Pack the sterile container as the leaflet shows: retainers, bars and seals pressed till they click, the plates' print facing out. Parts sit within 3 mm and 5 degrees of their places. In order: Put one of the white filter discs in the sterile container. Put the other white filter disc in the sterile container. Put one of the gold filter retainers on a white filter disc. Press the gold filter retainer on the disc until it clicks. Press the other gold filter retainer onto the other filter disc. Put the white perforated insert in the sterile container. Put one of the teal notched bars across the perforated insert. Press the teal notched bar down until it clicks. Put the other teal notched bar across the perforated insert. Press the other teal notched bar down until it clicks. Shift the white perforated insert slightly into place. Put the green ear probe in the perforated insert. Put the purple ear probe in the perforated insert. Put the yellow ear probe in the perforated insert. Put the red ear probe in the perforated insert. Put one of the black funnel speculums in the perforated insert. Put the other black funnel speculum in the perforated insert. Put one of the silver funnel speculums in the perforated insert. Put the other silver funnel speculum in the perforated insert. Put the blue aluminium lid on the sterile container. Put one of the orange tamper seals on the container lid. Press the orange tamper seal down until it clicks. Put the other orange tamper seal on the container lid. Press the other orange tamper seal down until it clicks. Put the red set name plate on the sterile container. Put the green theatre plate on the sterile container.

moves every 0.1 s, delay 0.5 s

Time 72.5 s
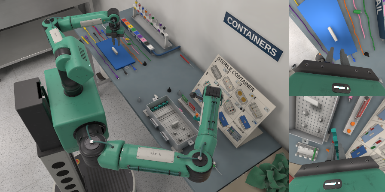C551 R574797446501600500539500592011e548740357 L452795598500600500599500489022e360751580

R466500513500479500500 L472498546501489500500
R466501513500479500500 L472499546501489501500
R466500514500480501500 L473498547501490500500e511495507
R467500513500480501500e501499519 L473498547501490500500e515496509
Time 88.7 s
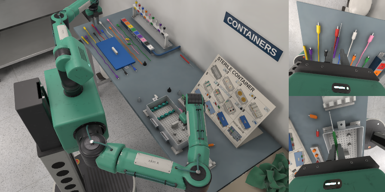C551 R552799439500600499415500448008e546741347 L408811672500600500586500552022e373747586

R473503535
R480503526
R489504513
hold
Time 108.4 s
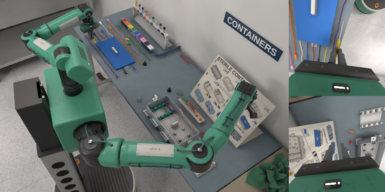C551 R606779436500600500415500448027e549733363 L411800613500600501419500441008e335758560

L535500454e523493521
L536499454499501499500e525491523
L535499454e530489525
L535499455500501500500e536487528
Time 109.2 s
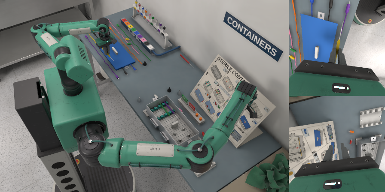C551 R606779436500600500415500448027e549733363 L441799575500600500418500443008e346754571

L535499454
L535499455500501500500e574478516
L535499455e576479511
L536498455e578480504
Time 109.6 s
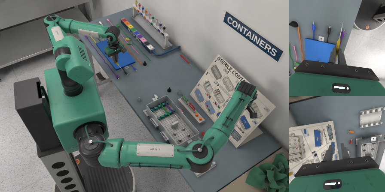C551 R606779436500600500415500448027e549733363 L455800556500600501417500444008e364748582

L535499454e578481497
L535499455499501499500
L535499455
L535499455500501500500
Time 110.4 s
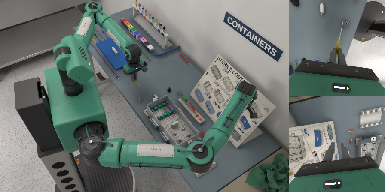C551 R606779435500600500415500448027e549733363 L485800518500600500416500446008e424731590

L534500456
L535501456499501499500
L534501457e541502462
L528503464e533503466
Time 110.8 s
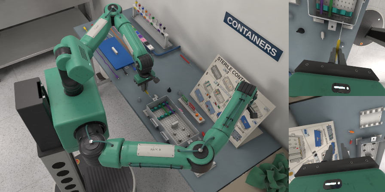C551 R606779435500600500415500448027e549733363 L501800498499600500415500447008e453727580

L521505472e524503473
L511504485e513504485
hold
hold
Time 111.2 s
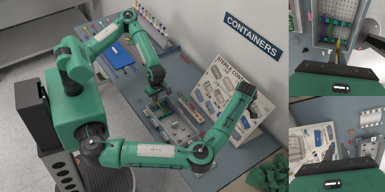C551 R607779435500600500415500448027e549733363 L515800479500600500415500448008e475727564

hold
hold
hold
L499499501
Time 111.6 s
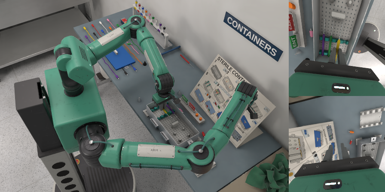C551 R607779435500600500415500448027e549733363 L523802469500600500415500448008e486727552

hold
L498499501
hold
hold
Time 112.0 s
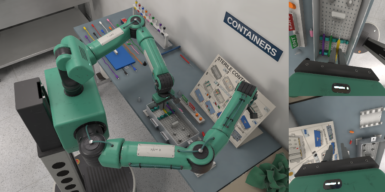C551 R606779435500600500415500448027e549733363 L523802469500600500415500448008e486728552

hold
L499506501
L498513501
L498518501
L499518501
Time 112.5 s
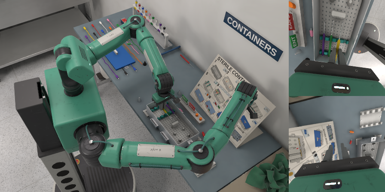C551 R606779435500600500415500448027e549733363 L523802469500600500415500448008e486728553

L499516500
L499514500
L499509500
L499505500
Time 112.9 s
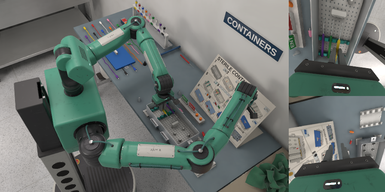C551 R606779435500600500415500448027e549733363 L523806469500600500415500448008e486729553

hold
hold
L499500500500501500510
L499500500500501500507
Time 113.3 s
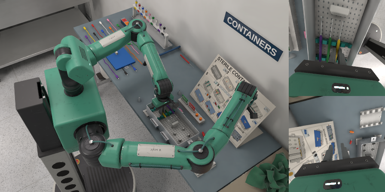C551 R606779435500600500415500448027e549733363 L523813470500600500415500448008e487733553

hold
hold
L499498500
L499492500
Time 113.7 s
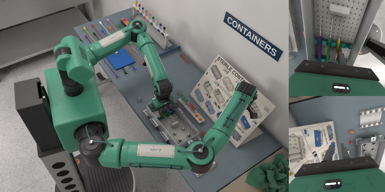C551 R606779435500600500415500448027e549733363 L523813469500600500415500448008e487734552

L499485502
L501475509
L505469519501500500503
L511475534501500499500
L515487546501500498500e477494524
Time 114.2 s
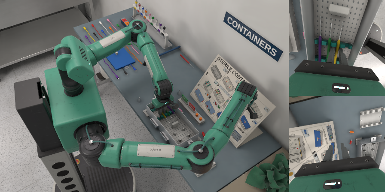C551 R607779435500600500415500448027e549733363 L523813469500600500414500449015e487734552

L517495552501500498500e476498524
L517498552501500498500e477501522
L517499552502500497500e479502519
L517499551502500497500
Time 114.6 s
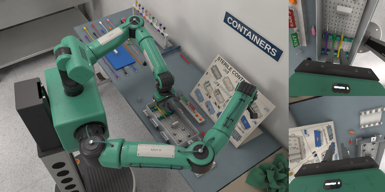C551 R606779435500600500415500448027e549733363 L525803475501600501414501449018e484730555

L517499551502500498500
L517500552502500498500
L517499551502500497500
L517499551501500497500
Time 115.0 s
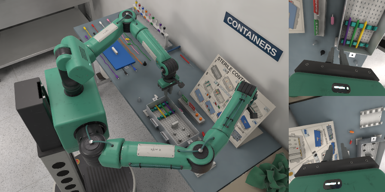C551 R607779435500600500415500448027e549733363 L533801497503600502414504449018e474728566

L517499551501500497500
L517499551502500497500e493503505
L517499550e495501503
L518499551502500498500
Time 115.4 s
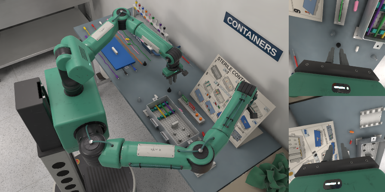C551 R606779435500600500415500448027e549733363 L540801516506600504414507449018e465729573

L518499551502501497500
L517499550502501497500
L517500550502500497500
L517503550502500497500
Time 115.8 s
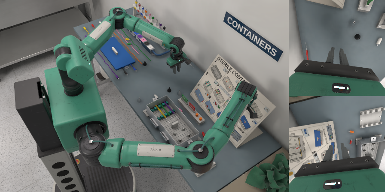C551 R606779435500600500415500448027e549733363 L549801541510599506415512449018e460731577

L517507550501500497500
L517512547501500497500
L513517535502500498500
L507520521
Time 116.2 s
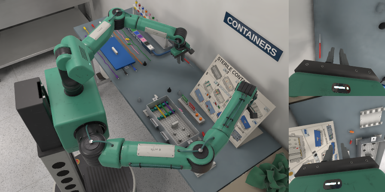C551 R606779435500600500415500448027e549733363 L557801563514599508415516450018e458733578

L503513508501500499500
hold
L499499498
hold
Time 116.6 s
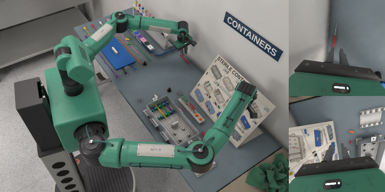C551 R606779435500600500415500448027e549733363 L565806584517598509415519451018e461737576

hold
hold
hold
L499498498
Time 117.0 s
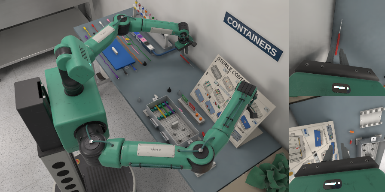C551 R606779435500600500415500448027e549733363 L566810588518598510415521451018e464741575

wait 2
L499499499
hold
L500503500
L501509501500499500500
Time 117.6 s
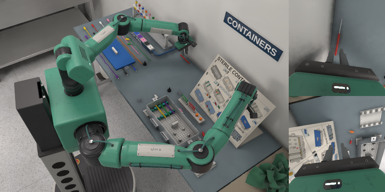C551 R606779435500600500415500448027e549733363 L566810588518598511415521451018e464741575

L502515502
L502517502500499500500
L501517501
L500515500
L499511499
